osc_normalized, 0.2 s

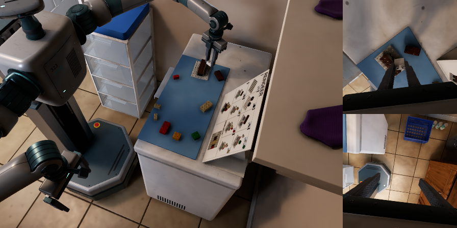R 394 -407 1082, 0 0 -100, 0 -100 0, 128. L 648 458 954, 0 0 -100, 87 -49 0, 30. Base. Camera 768 -540 1927, -17 52 -84, 94 34 1

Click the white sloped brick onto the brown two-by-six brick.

[0.000, 0.000, 0.000, 0.000, 0.000, 0.000, -1.00, -0.117, 0.149, 0.006, 0.000, -0.002, 0.340, 1.00, 0.000, 0.000, 0.000]
